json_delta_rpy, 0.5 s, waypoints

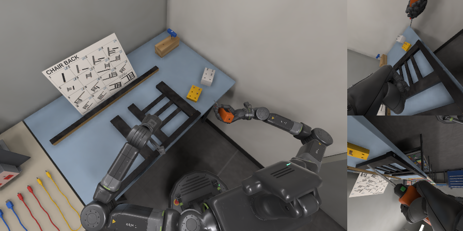R 467 -111 193, 60 69 41, -24 64 -73, 0, tips 16 40 119, 22 58 123, 5 45 121, -12 54 121, -27 61 109. L 475 236 154, 22 15 -97, -57 82 0, 0, tips 21 -44 80, 18 -47 124, 6 -43 75, -10 -40 66, -22 -39 60. Base. Camera 182 282 930, 38 -20 -90, -34 -94 7

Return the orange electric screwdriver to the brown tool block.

{"right": {"position": {"x": 2.9, "y": 0.4, "z": -0.6}, "rotation": {"roll": -0.2, "pitch": 0.3, "yaw": 0.1}, "thumb": {"thumb_x": 2.3, "thumb_y": 30.0, "thumb_z": -16.0}, "index": {"index_x": -1.2, "index_y": -16.5, "index_z": -6.1}, "middle": {"middle_x": -0.3, "middle_y": -1.7, "middle_z": -1.3}, "ring": {"ring_x": 0.0, "ring_y": -0.2, "ring_z": -0.1}, "little": {"little_x": -0.9, "little_y": -4.0, "little_z": -0.6}}, "left": {"position": {"x": 2.7, "y": 0.0, "z": -1.7}, "rotation": {"roll": -0.1, "pitch": 0.2, "yaw": 0.0}, "thumb": {"thumb_x": 0.0, "thumb_y": -0.1, "thumb_z": -0.2}, "index": {"index_x": -0.2, "index_y": -0.9, "index_z": 0.6}, "middle": {"middle_x": -0.1, "middle_y": 0.4, "middle_z": -0.4}, "ring": {"ring_x": 0.0, "ring_y": 0.0, "ring_z": -0.1}, "little": {"little_x": 0.0, "little_y": 0.0, "little_z": -0.1}}, "base": {"forward": 124.4, "left": 7.5, "turn_left": 12.3}}
